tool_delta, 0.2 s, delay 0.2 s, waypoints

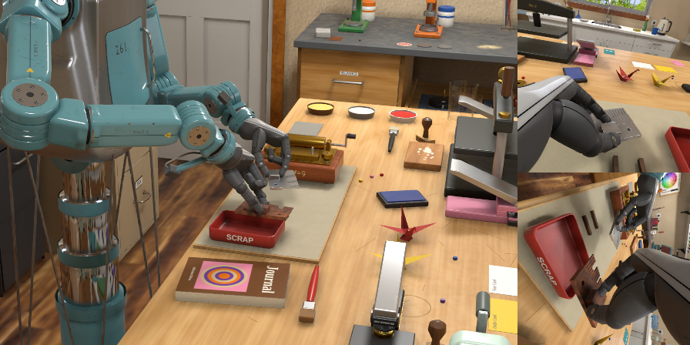R 17 649 1497, 54 82 -20, 27 6 96, 8, tips 16 30 124, 16 62 126, 7 45 63. L 47 674 1729, 8 64 -76, -99 -1 -11, 8, tips 15 -30 124, 15 -62 125, 6 -45 63. Base. Camera 755, 1 36 93, 100 -2 0

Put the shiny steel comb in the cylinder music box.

R500500499500500500492t501515496i502484495m500500500 L499480484514499489492t501485496i502515495m500500500 B500500500
